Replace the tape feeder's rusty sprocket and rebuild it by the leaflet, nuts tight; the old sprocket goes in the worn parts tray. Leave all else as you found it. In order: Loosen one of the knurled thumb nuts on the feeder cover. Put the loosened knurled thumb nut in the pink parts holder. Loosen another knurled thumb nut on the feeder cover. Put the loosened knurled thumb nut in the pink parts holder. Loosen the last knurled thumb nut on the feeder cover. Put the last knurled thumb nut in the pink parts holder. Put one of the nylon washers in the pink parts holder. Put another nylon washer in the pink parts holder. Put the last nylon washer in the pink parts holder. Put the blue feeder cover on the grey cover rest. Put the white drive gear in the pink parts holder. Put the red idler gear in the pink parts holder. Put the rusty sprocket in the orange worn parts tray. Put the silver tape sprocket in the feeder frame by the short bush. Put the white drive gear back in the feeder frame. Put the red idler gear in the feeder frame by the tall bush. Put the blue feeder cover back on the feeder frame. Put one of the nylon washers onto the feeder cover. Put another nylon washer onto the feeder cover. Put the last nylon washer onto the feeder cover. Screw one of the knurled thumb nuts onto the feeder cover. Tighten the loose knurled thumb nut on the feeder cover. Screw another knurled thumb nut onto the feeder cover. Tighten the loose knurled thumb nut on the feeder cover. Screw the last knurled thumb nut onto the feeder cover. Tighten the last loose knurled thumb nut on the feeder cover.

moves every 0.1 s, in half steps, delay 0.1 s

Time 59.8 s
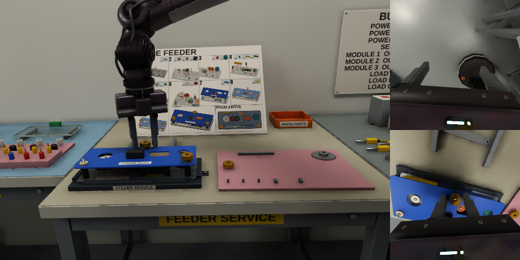C518 R469560412500600500595500532036e539466415 L393537317500600500566500575110e421440254

hold
R503498499500502500464
hold
hold
hold
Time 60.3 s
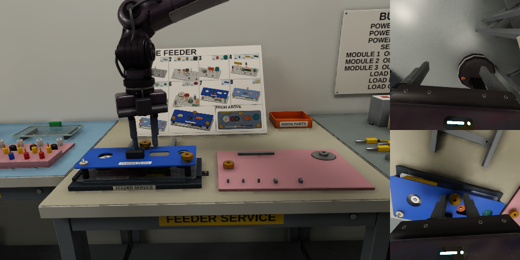C518 R469560412500600500595500531036e540466415 L393537317500600500566500575110e421440254

hold
hold
hold
hold
R504498500500486500500
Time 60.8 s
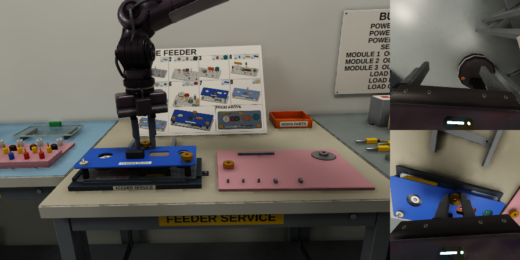C518 R469560412500600500595500531024e540466415 L393537317500600500566500575110e421440254

R504498500500444500500
R504498500500406500500
R503498499500392500500
R503498499500390500500e481472507
